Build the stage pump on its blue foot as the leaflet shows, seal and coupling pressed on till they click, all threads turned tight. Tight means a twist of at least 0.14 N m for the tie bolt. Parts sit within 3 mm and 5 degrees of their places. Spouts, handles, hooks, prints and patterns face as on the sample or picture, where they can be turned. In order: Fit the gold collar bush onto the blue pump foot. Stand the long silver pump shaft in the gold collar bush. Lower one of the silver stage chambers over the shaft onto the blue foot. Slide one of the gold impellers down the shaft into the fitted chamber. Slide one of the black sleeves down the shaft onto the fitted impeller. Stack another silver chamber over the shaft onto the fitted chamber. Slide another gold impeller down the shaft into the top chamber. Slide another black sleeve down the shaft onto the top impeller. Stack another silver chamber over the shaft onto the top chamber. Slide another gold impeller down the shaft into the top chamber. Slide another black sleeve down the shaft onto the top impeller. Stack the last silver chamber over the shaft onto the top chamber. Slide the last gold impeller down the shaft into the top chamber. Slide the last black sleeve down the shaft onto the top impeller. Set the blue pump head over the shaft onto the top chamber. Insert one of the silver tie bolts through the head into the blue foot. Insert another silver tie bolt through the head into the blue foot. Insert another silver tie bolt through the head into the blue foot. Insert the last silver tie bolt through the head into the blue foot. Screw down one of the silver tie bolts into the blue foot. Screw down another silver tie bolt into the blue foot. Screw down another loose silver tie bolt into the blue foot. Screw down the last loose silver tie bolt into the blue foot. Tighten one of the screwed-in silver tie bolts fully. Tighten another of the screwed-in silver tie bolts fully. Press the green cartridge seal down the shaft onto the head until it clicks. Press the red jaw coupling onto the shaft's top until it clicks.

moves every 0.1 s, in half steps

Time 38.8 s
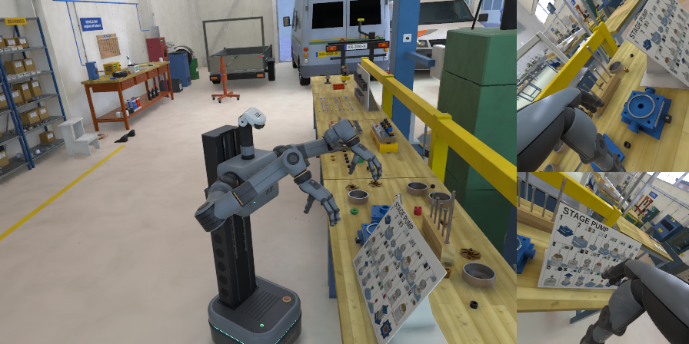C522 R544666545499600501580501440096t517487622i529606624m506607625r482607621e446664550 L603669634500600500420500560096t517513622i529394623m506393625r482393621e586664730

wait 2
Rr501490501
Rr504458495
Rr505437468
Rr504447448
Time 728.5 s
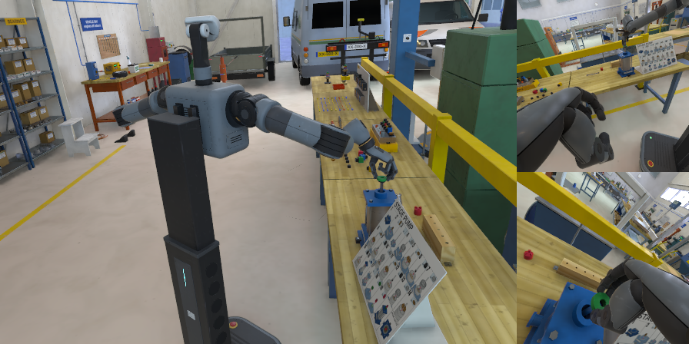C522 R612658600500600499593499464029t518524623i525569624m506571624r486543556e550594527 L420635716499590457400500501010t518472608i526435609m506456574r487460567e343594668

R500510500
R500506500
hold
hold
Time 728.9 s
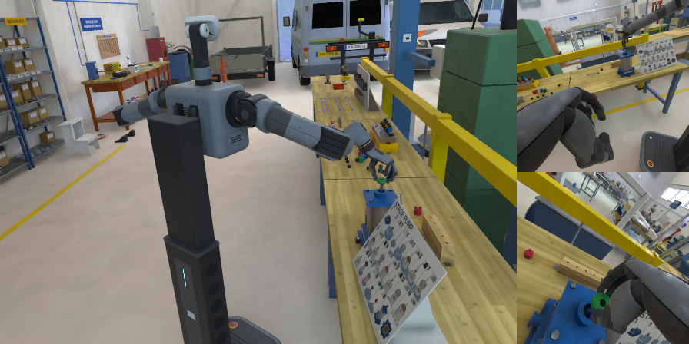C522 R612660599500600499593499464029t518524623i525569624m506571624r486543556e550595528 L420635715499590457400500501010t518472608i526435609m506456574r487460567e343594668

hold
hold
R499506498
R499514498
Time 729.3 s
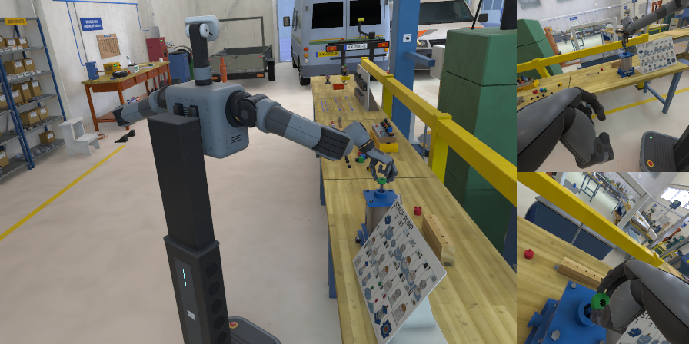C522 R612660600500600499593499464029t518524623i525569624m506571624r486543556e550595528 L420635715499590457400500501010t518472608i526435609m506456574r487460567e343594668

R500524500
R501530502
R500532500
R498528501
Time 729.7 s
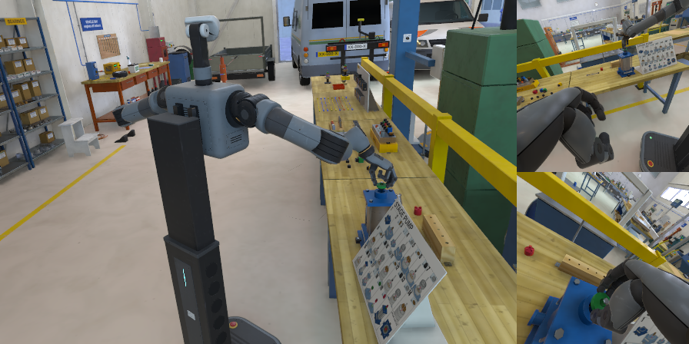C522 R612666599500600499593499464029t518524623i525569624m506571624r486543556e549598529 L420635715499590457400500501010t518472608i526435609m506456574r487460567e343594668

R498520501
R500514500
R500508500
R500510500
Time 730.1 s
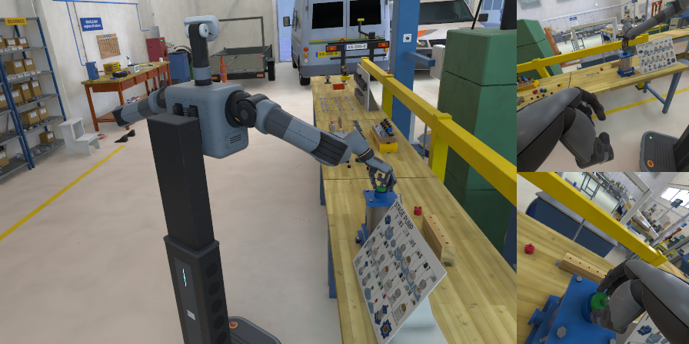C522 R612669599500600499593499464029t517524623i525569624m506571624r486543556e549600529 L420635715500590457400500501010t518472608i526435609m506456574r487460567e343594668

L503500501
Rt504537485
hold
hold
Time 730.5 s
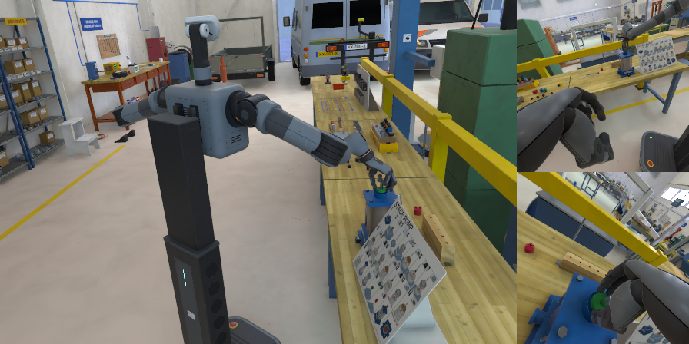C522 R612670599500600499593499464029t517523623i525568624m506571624r486543556e549600529 L420635715499590457400500501010t518472608i526435609m506456574r487460567e343594668

Rt503531489i499484495m500483493
Rt501512497i500494498m500493498
Rt500499500i500501500m500501500
hold
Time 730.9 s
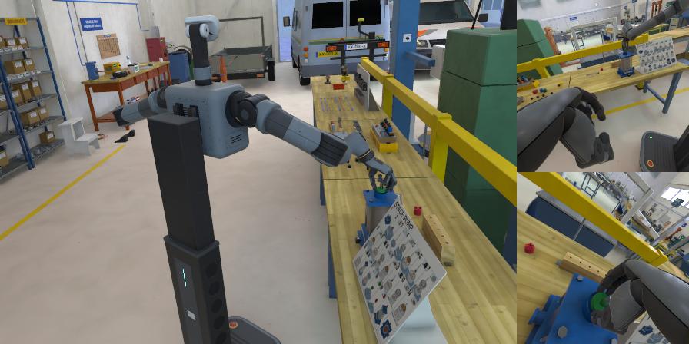C522 R612670599500600499593499464032t517522623i526569624m506572625r486543556e549600529 L420635715499590457400500501010t518472608i526435609m506456574r487460567e343594668

Rt501499500i500502500m500502500
Rt501499500i500502500m500502500
Rt501495500i500505500m500505500r500499501
Rt500494500i501507500m500507500r500499505
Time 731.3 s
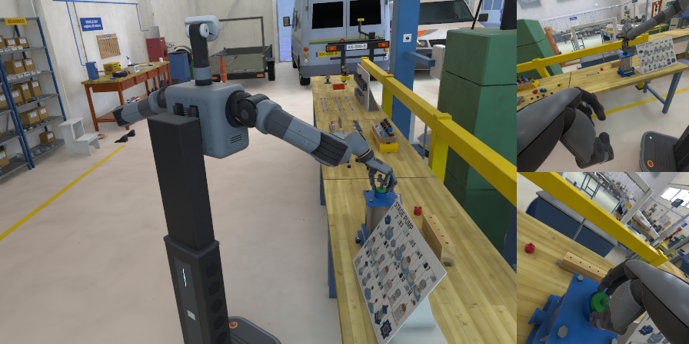C522 R612670600500600499593499464037t517520623i526572624m506575624r486543556e549600529 L420635715500590457400500501010t518472608i526435609m506456574r487460567e343594668

Rt500496500i500505500m500507500r500497506
Ri500502500m500502500r500498507
Rt500501500m500497500r500499505
Rr500500504
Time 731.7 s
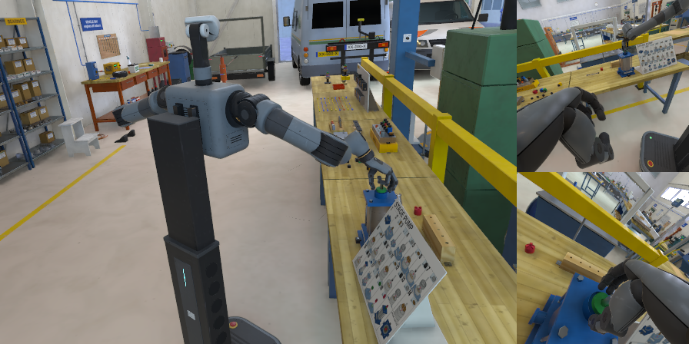C522 R612670600500600499593499464046t517516623i526577624m506579625r487540564e549600529 L420635715499590457400500501010t518472608i526435609m506456574r487460567e343594668

hold
Rr500500502
R500496500
R499488498499500498500
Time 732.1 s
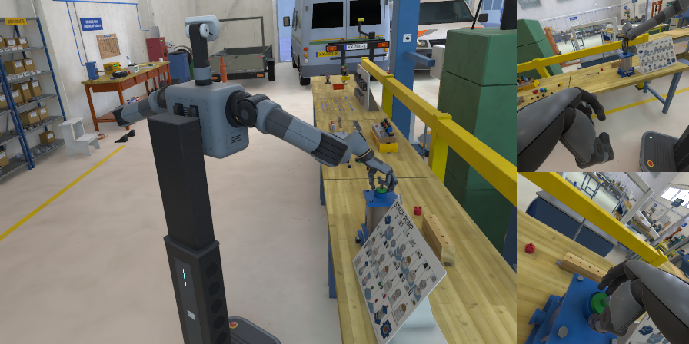C522 R612669600500600499593499464044t517517623i526577624m506577625r487540567e549600529 L420635715499590457400500501010t518472608i526435609m506456574r487460567e343594668

R499480496499500496500
R499478496499500496500
R499482496499500496500e502484495
R499490498
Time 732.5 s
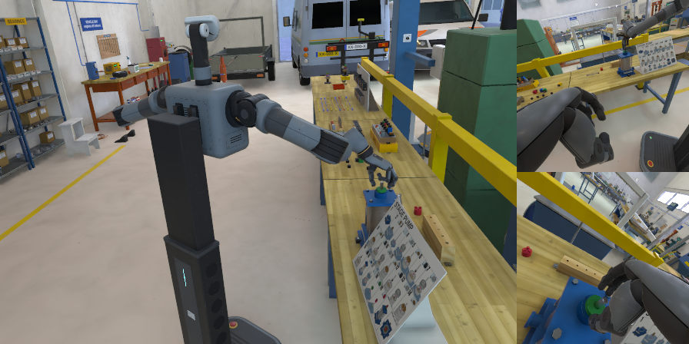C522 R612665599503600498593496464044t517517623i526577624m506577625r487540567e549598528 L420635715499590457400500501010t518472608i526435609m506456574r487460567e343594668

hold
R500500500
Rt500502500i500498500m500498500
Rt500507500i499493500m500492500
Rt500511500i499489500m500488500
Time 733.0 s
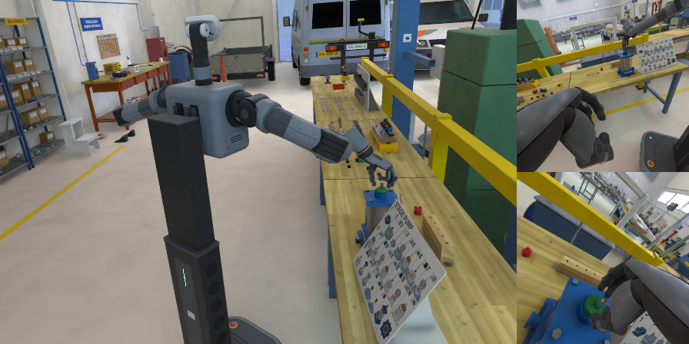C522 R612665599503600498593496464036t517520623i526573625m506572625r487540567e549597528 L420635715499590457400500501010t518472608i526435609m506456574r487460567e343594668

Rt500511500i499489500m500488500
R500502500t500510500i500495500m500495500
Rt500502500i500495500m500496500
R500500500t500502500
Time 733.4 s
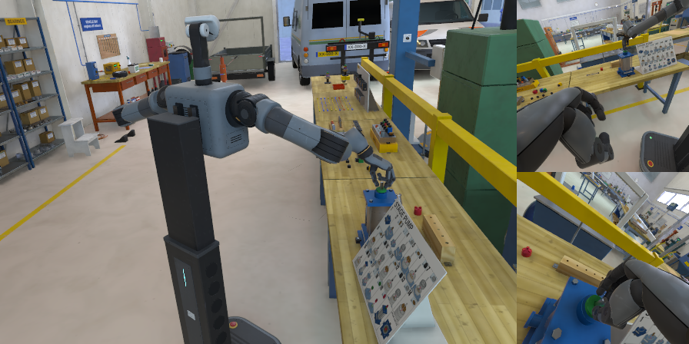C522 R612665599503600498593496464017t517530623i525564625m506563625r487540567e549597528 L420635715499590457400500501010t518472608i526435609m506456574r487460567e343594668

Ri500499500
Rt501512496i500494498m500494497r500500498
Rt500502500i500499500m500499500r500499500
Rt500506498i500496499m500496498r500500499
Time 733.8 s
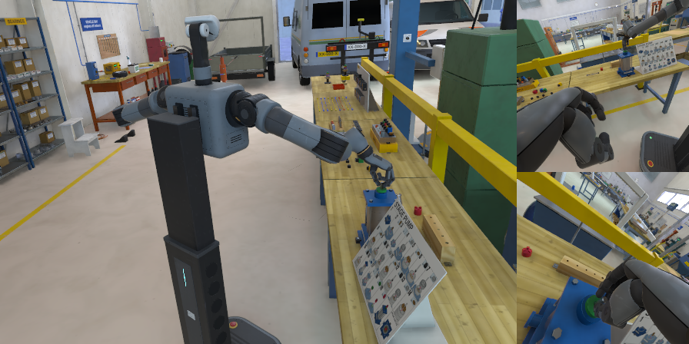C522 R612665599503600498593496464009t518535622i525560624m506560624r487540566e549597528 L420635715499590457400500501010t518472608i526435609m506456574r487460567e343594668

Rt501512496i499494498m500494498r500500497
Rt502519493i499490497m500491496r500500497
Rt501513496i500494498m500494498r500500497
R502500499t500505499i500499500m500498500r500500497
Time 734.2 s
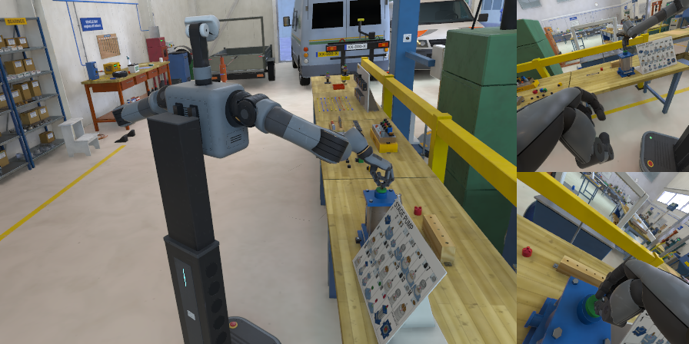C522 R612665599503600498593496464002t518538622i524557623m506557623r487540563e549597528 L420635715500590457400500501010t518472608i526435609m506456574r487460567e343594668

R502502499t500502499m500499500
Rt499500500i500501500m500500501r500500497
Rt500499501i500502501m500501501r500500497
R500506500t500498501r500501498
R500510500i500501501r500501500
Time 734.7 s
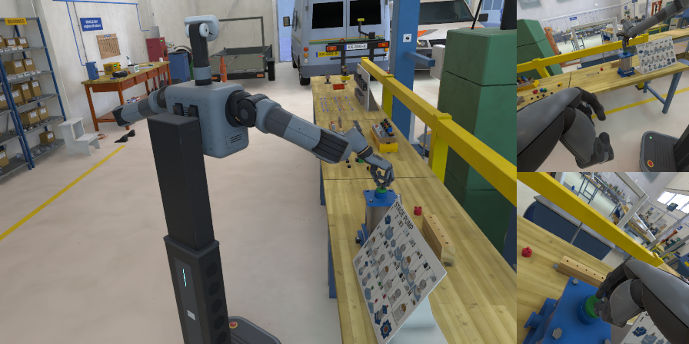C522 R612665599503600498593496464006t517535623i525559624m506558624r487541559e549597528 L420635715500590457400500501010t518472608i526435609m506456574r487460567e343594668

R500514500r500501502
R500514500r500500503
R500516500t500499500r500500503
R500520500r500499503
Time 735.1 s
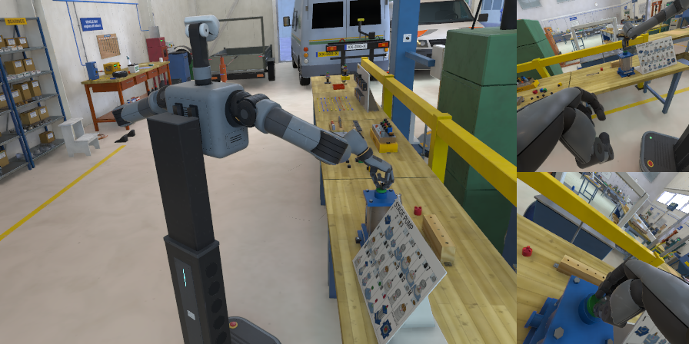C522 R612667599504600498593496464007t517535622i525559624m506558624r487541561e549599528 L420635715500590457400500501010t518472608i526435609m506456574r487460567e343594668

R501524497t500498501r500499503
R503528497
R503530497r500500502
R503532497
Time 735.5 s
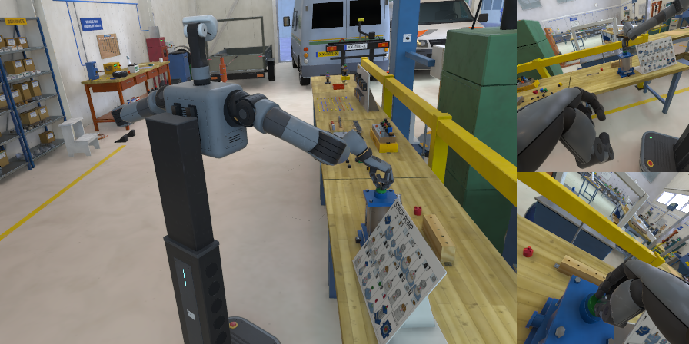C522 R612667599504600499593496465006t516536622i525559624m506559624r487540564e549599529 L419635715500590457400500501010t518472608i526435609m506456574r487460567e343594668

hold
hold
R505526496
R505520496
R503510497
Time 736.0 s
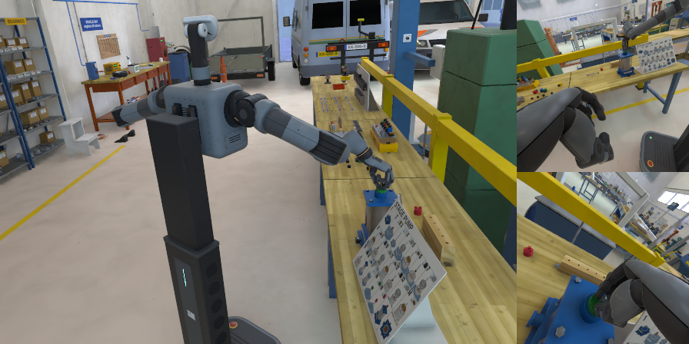C522 R612667599503600499593496465006t516536622i525559624m506559624r487540565e549599529 L419635715500590457400500501010t518472608i526435609m506456574r487460567e343594668

R503500497t501498501
R501494497t500499500
R499492498t499501499i500501500m500501500
R500492500t499500499i500502500m500502500
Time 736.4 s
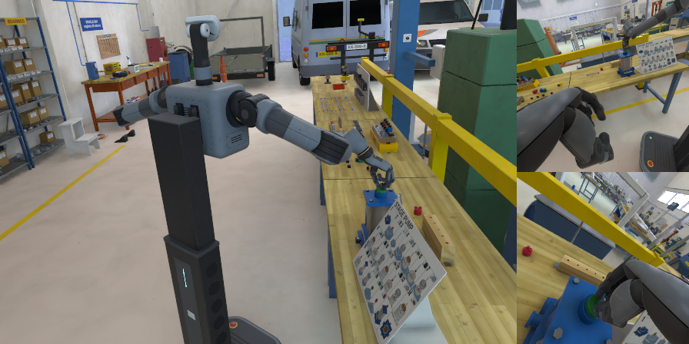C522 R612666599503600498593496464008t516534623i525559624m506559624r487540565e549598528 L420635715499590457400500501010t518472608i526435609m506456574r487460567e343594668

Rt500499499i500503500m500503500
Rt500498500i500503500m500503500
Rt500494500i501507500m500508500
R500502500t500487501i501512500m500512500r500500501
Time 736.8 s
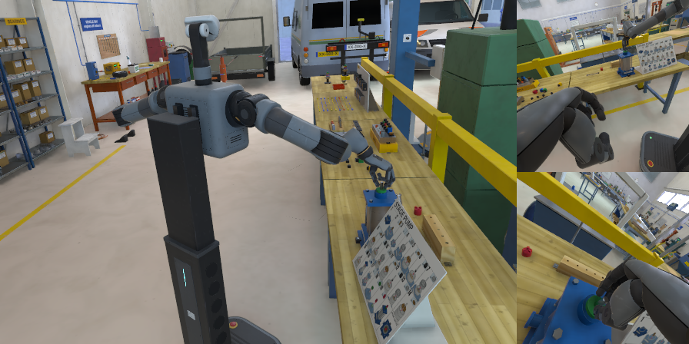C522 R612666599503600498593496464017t516531622i525565624m506565624r487540565e549598528 L420635715499590457400500501010t518472608i526435609m506456574r487460567e343594668

Rt500485501i501514500m500514500
Rt501489501r500500501
R499502498r500500501
R500508500
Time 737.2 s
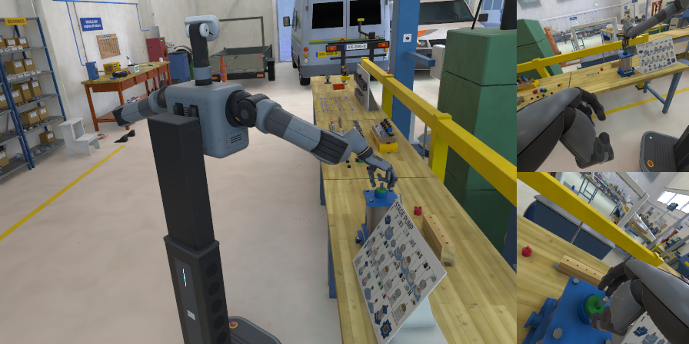C522 R612666599503600498593496464042t517518623i526577624m506576624r487540566e549598528 L420635715500590457400500501010t518472608i526435609m506456574r487460567e343594668

R502512499t500499500
R504512499t500499500
R504510499
R502506499
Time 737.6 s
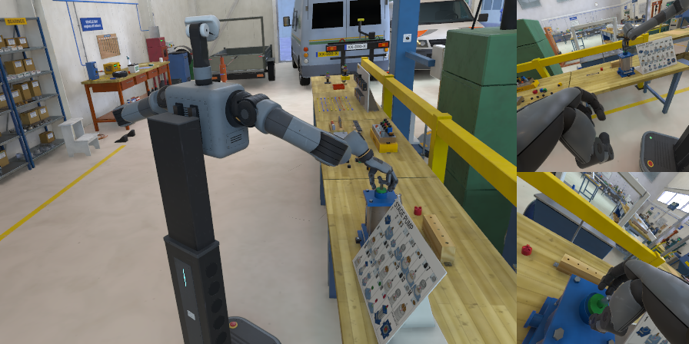C522 R613669599503600498593496464043t517517623i526577624m506577624r487540567e548599529 L420635715499590457400500501010t518472608i526435609m506456574r487460567e343594668

hold
R498500501
hold
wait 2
Rt500505500i500496500m500496500
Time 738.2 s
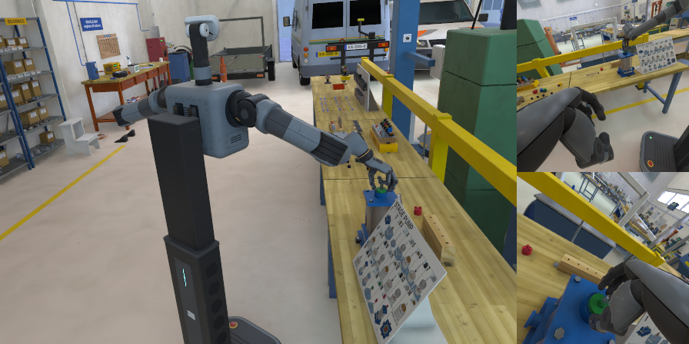C522 R612669599503600498593496464043t517517623i526577624m506577624r487540567e548600529 L420635715499590457400500501010t518472608i526435609m506456574r487460567e343594668

hold
Ri500496500m500496500
Rt500499500i500496500m500496500
Ri500496500m500496500
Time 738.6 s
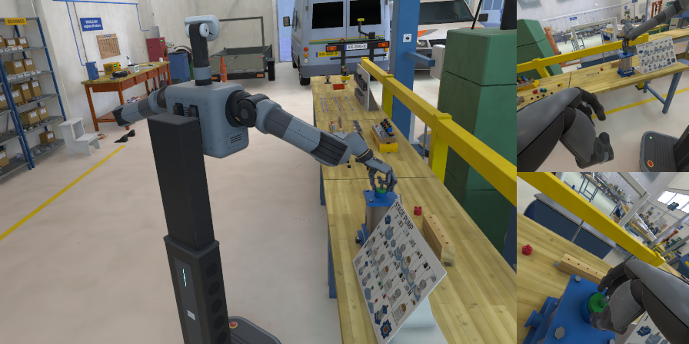C522 R612669599503600498593496464036t517520624i526572624m506572624r487540567e548600529 L420635715500590457400500501010t518472608i526435609m506456574r487460567e343594668

Ri500496500m500496500
Ri500496500m500501500
Ri500496500m500501500
Rt500501500i500501500m500499500
Rt500503500i500501500r500500499
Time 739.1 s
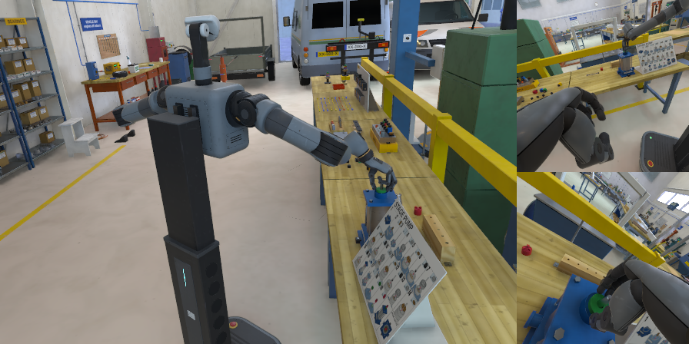C522 R612669599503600498593496464035t517518624i526569625m506570624r487540567e548600529 L420635715499590457400500501010t518472608i526435609m506456574r487460567e343594668

Rr500500498
Rt500503500i500499500r500500497
Rt500503500i500498500m500498500
hold
Rr500500499
R500500500m500498499
R500498500
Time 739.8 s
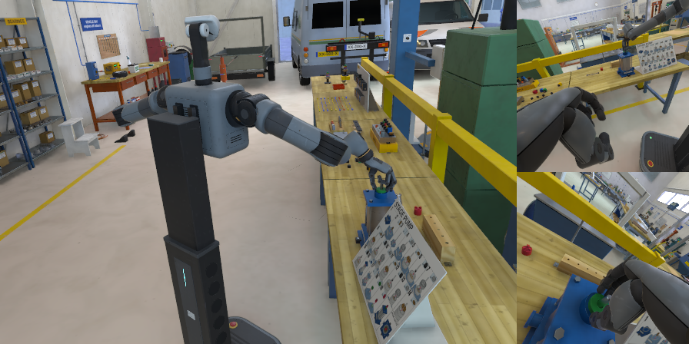C522 R612669599503600498593496464033t517519624i526569625m506570625r487540563e548600529 L420635715499590457400500501010t518472608i526435609m506456574r487460567e343594668

R500494500
R500492500
R500490500t500504500i500498500m500497500
R499492498e504490499
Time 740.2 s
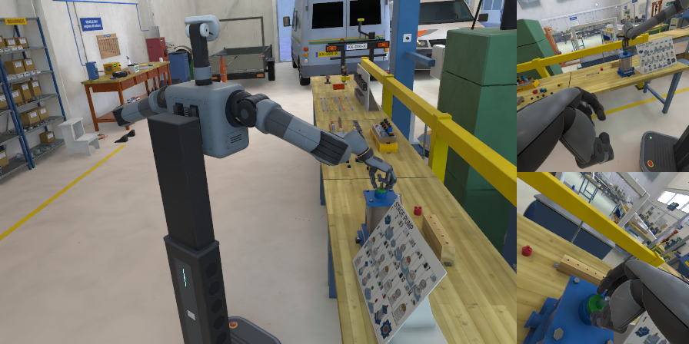C522 R612667599503600498593496464028t517522624i525567625m506567624r487540563e549599528 L420635715499590457400500501010t518472608i526435609m506456574r487460567e343594668

R499494498i500498500m500498500
Rt500503500i500498500r500500504
Rt500506500i500495500m500495500
Ri500495500r500500503
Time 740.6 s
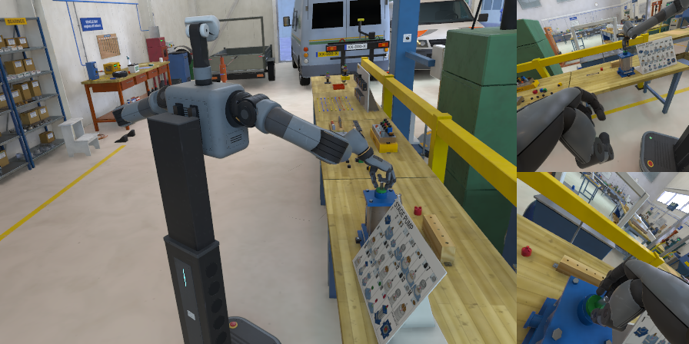C522 R612667598503600498593496464021t517527624i525564625m506564624r487540567e549598528 L420635715499590457400500501010t518472608i526435609m506456574r487460567e343594668

Rt500506500i500495500
Rt500505500i499495500m500495500
Rt500505500i500495500m500495500
Rt500505500i499494500m500495500
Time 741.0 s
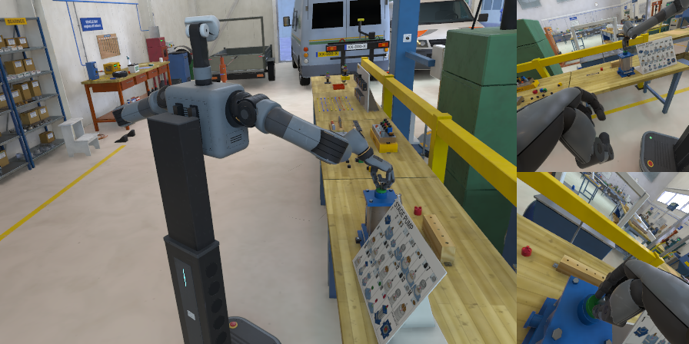C522 R612667598503600498593496464009t517533624i524558625m506558624r487540567e549598528 L420635715499590457400500501010t518472608i526435609m506456574r487460567e343594668

Rt500505500i499494500m500495500
R500498500t500496500i501507500m500507500
R500496500t500489499i501515499m500513500
R498486501t500487499i502517499m500513500
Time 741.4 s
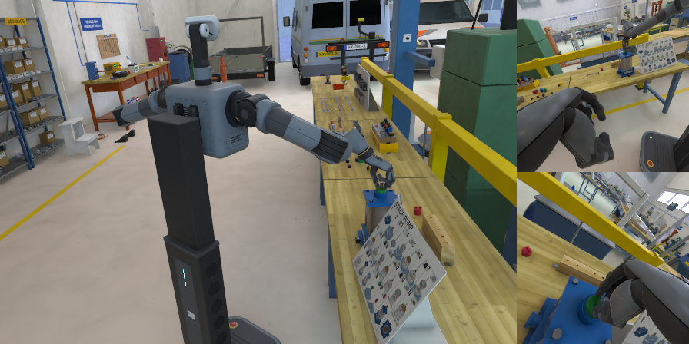C522 R612666599503600498593496464021t517528624i525565625m506565624r487540567e549598528 L420635715499590457400500501010t518472608i526435609m506456574r487460567e343594668

R496472501t500492499i501509499
R496456501t500498500i500502500
R499444498
R500446500
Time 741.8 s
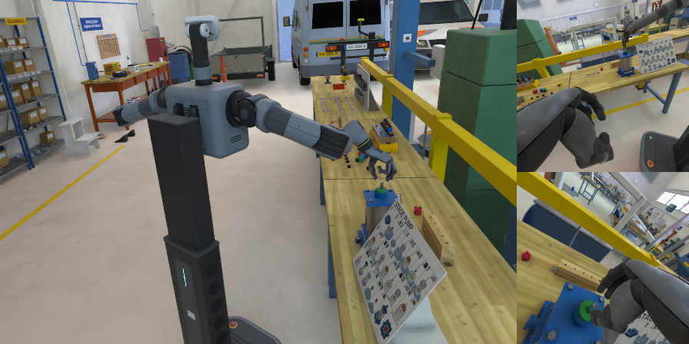C522 R612656599503600498593496464030t517523623i526570624m506570625r487540567e549593527 L420635715499590457400500501010t518472608i526435609m506456574r487460567e343594668

R500458500t500501500
R500474500
hold
hold
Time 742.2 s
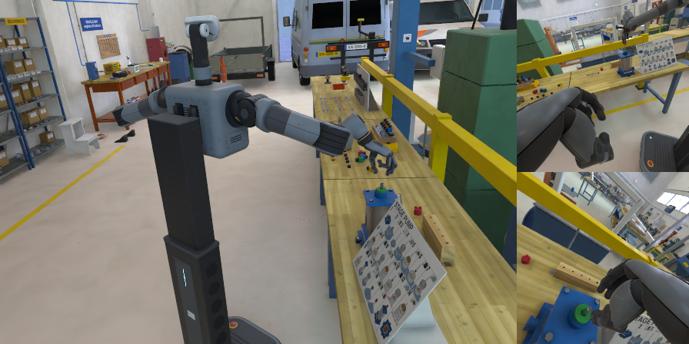C522 R612651599503600498593496464029t517524623i526570624m506570625r487540567e550591526 L420635715499590457400500501010t518472608i526435609m506456574r487460567e343594668

hold
hold
B503500500
B513500500
B527500500
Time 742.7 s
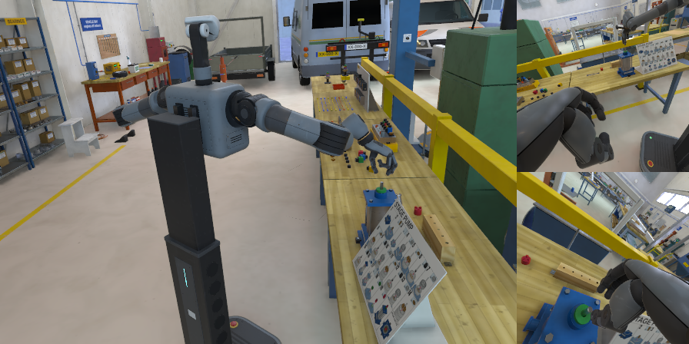C522 R612651599503600498593496464029t517524623i526570624m506570625r487540567e551591528 L421635716500591458400500501010t518472608i526435609m506456574r487460567e344594670

B541500500
B551500501
B558500501
B559500501
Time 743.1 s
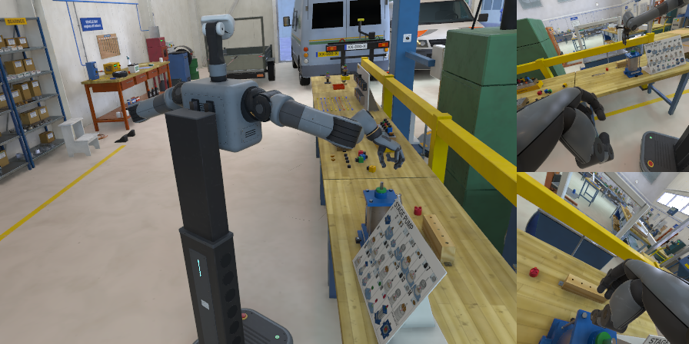C522 R627652616503600498593496465029t517524623i526570624m506570625r487540567e565591543 L435635733500590457400500501010t518472608i526435609m506456574r487460567e358594685

B556500500
B548500500
B537500500
B522500500
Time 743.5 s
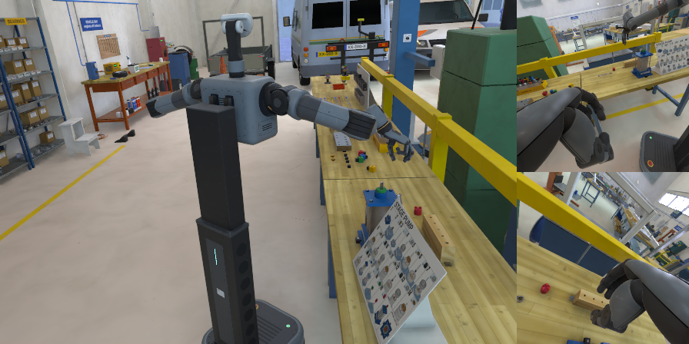C522 R641652633503600497593496465029t517524623i526570624m506570625r487540567e578591559 L449635749499590457400500501010t518472608i526435609m506456574r487460567e371594701

hold
hold
hold
hold
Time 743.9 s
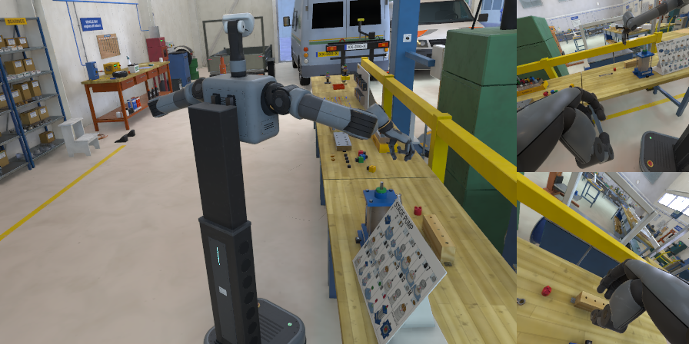C522 R641651633503600498593496464029t517524623i526570624m506570625r487540567e580591561 L449635750500590457400500501010t518472608i526435609m506456574r487460567e373594703

hold
hold
R503504503 L504504505
R499510498e500510500 L499510498e500510500
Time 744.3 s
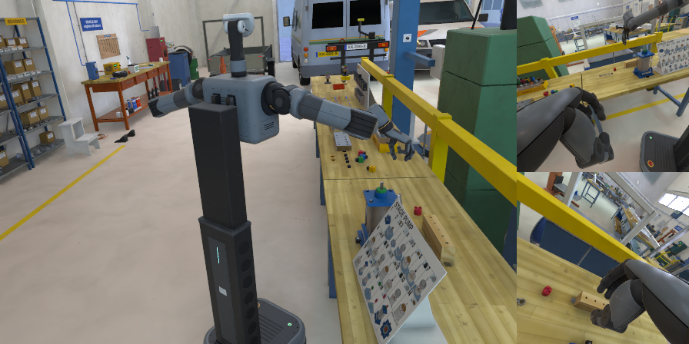C522 R642652634503600498593496465029t517524623i526570624m506570625r487540567e579591561 L450635750499590457400500501010t518472608i526435609m506456574r487460567e373594703

R497522497e500526500 L496522495e500526500
R497538497e500540500 L497536497e500540500
R500550500e500546500 L500548500e500546500
R503556503e499550503 L503556503e500548500
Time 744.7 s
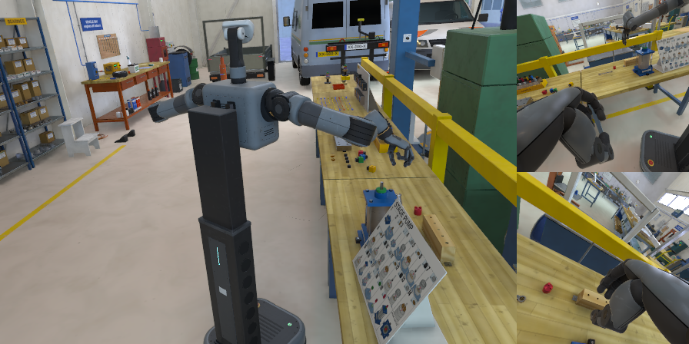C522 R641660633503600498593496464029t517524623i526570624m506570625r487540567e579598561 L449643750500590457400500501010t518472608i526435609m506456574r487460567e373601703

R503548503e500546500 L503550501e500544500
R500542500e500544500 L500544500e500542500
R497540499e500544500 L497542499e500542500
R497540499e500542500 L497540499e500542500
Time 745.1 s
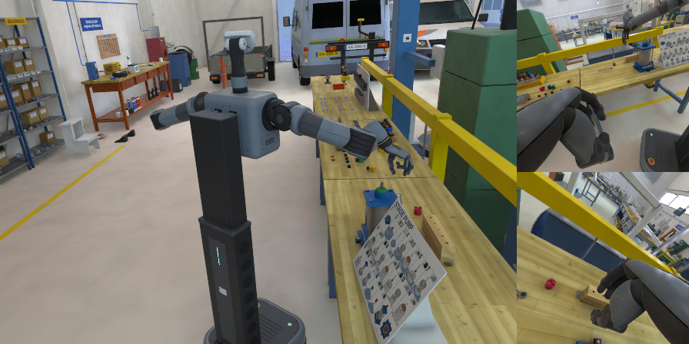C522 R641670634503600498593496464029t517524623i526570624m506570625r487540567e579608561 L450653750500590457400500501010t518472608i526435609m506456574r487460567e373611703

R500542500e500542500 L500542500e500544500
R501542502e500542500 L502542499e500544500
R501534502e500538500 L502534499e500540500
R500518500e501524497 L500518500e500528500
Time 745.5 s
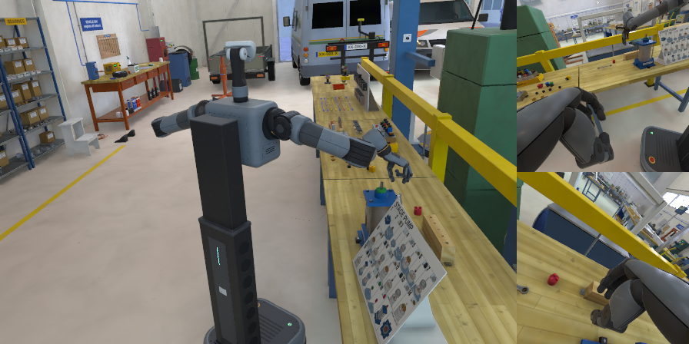C522 R641678634503600498593496465029t517524623i526570624m506570625r487540567e579617561 L450662750500590457400500501010t518472608i526435609m506456574r487460567e373620703

hold
hold
hold
hold
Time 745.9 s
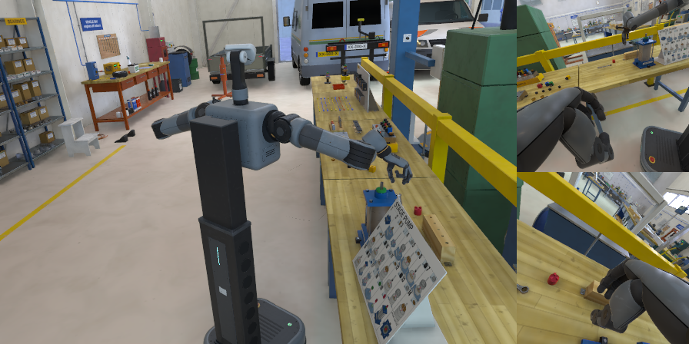C522 R641679634503600498593496465029t517524623i526570624m506570625r487540567e580618561 L450662750500590457400500501010t518472608i526435609m506456574r487460567e373621703

hold
R507508502t500494500i501506500m500506500
R513518506t500492500i501508500m500508500
R526532512
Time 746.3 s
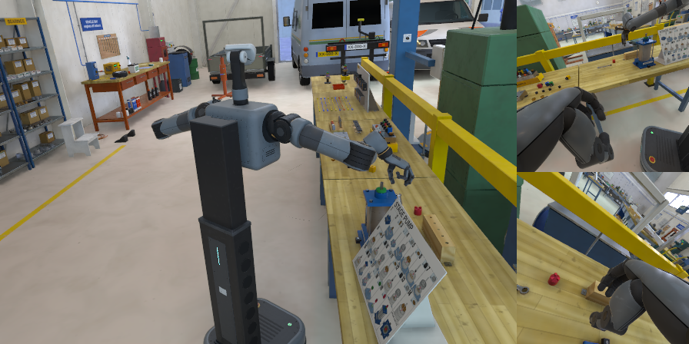C522 R643681635503600498593496464041t517518623i526576624m506576625r487540567e580620562 L449662750500590457400500501010t518472608i526435609m506456574r487460567e373621703

R540544518501500502500
R550556523
R556562527
R557566529501500502500
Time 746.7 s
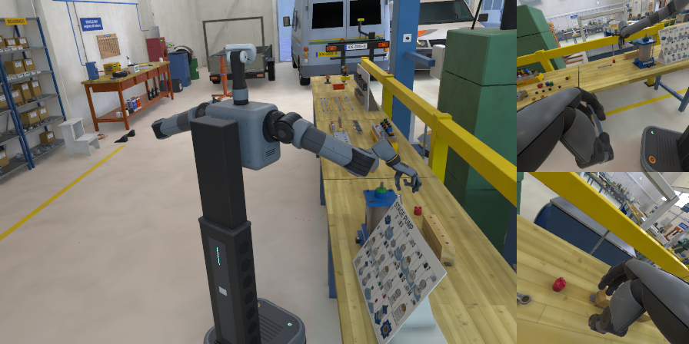C522 R654694640501600498593498464045t517516623i526578624m506578625r487540567e582629571 L450662750500590457400500501010t518472608i526435609m506456574r487460567e373621703

R557564531
R559564530503500501500
R557564531
R552558526
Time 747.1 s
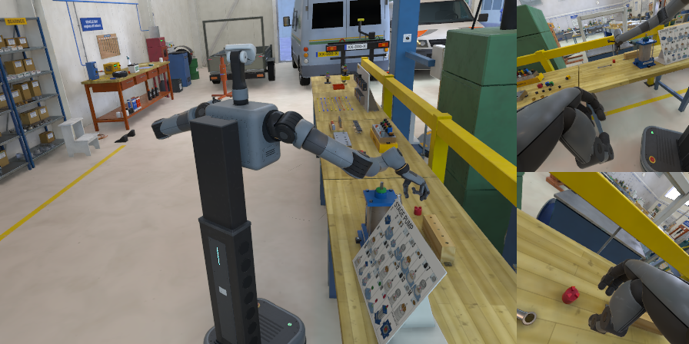C522 R666707646499600499593500464045t517516623i526578624m506578625r487540567e584637587 L450662750500590457400500501010t518472608i526435609m506456574r487460567e373621703

R544548523502500499500
R532534514
R520522508
R510510503
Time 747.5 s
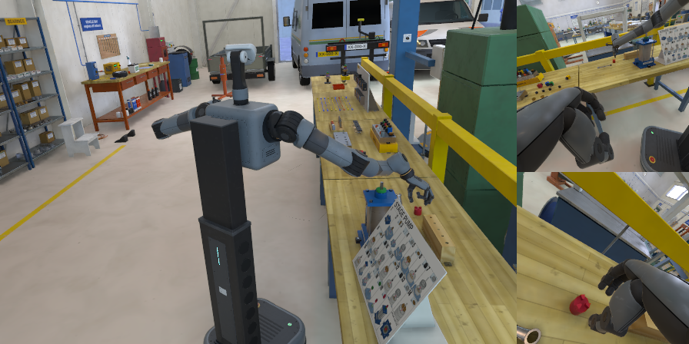C522 R672714649499600499593501464045t517516623i526578624m506578625r487540567e584640598 L450663750500590457400500501010t518472608i526435609m506456574r487460567e373621703

hold
R500500500500500500500
hold
hold
R501506504
